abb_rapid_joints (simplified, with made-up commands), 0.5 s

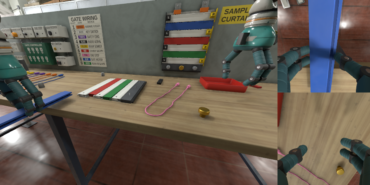R joints 73 65 -47 82 -97 100 23, 532 -340 964, -1 0 -100, -99 -14 1, 63, tips 0 -41 146, 12 40 146, -12 39 147. L joints 54 71 -39 103 -99 94 113, 453 334 895, 0 -2 -100, 29 96 -2, 42, tips 0 28 145, 12 -31 146, -12 -32 146. Torso joints 470. Base. Head 0 24. Camera 200 0 1055, 91 0 -41, 0 -100 0
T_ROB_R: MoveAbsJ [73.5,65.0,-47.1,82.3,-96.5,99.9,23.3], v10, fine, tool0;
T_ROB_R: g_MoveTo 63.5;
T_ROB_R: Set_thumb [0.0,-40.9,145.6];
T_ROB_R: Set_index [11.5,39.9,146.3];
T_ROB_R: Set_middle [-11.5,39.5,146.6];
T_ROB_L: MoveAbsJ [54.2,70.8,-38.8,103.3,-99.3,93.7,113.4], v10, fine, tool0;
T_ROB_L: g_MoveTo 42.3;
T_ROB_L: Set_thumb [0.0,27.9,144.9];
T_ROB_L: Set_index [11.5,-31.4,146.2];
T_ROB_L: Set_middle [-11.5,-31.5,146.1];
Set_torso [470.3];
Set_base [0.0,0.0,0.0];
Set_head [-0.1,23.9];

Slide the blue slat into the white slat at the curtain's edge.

T_ROB_R: g_MoveTo 63.7;
T_ROB_R: Set_thumb [0.0,-41.2,145.6];
T_ROB_R: Set_index [11.5,39.6,146.2];
T_ROB_R: Set_middle [-11.5,39.8,146.6];
T_ROB_L: MoveAbsJ [56.9,66.7,-41.8,97.6,-101.3,95.8,111.8], v50, fine, tool0;
T_ROB_L: g_MoveTo 27.7;
T_ROB_L: Set_thumb [0.0,1.7,134.7];
T_ROB_L: Set_index [11.5,-8.5,140.2];
T_ROB_L: Set_middle [-11.5,-10.6,141.0];
Set_head [-0.3,23.9];
